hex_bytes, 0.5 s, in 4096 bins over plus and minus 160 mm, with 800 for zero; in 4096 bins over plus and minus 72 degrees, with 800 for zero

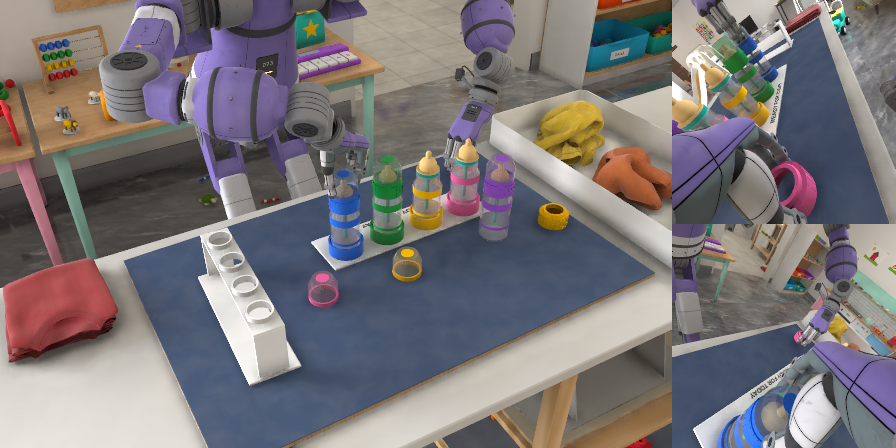R -12 671 1060, 0 100 0, 60 0 80, 48, tips 15 13 124, 24 76 125, 6 76 125, -10 43 55. L 252 797 1334, 1 100 1, 59 -1 81, 50, tips 15 -12 124, 24 -76 125, 5 -77 125, -10 -43 56. Base. Camera 841, -2 58 81, 100 4 0

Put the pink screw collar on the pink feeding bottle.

8068028088008008005807F97478088068A78047FE8A58098007F98287596F74D580480E5F6A3C7F37FF80B800800800800800800800800800800800800
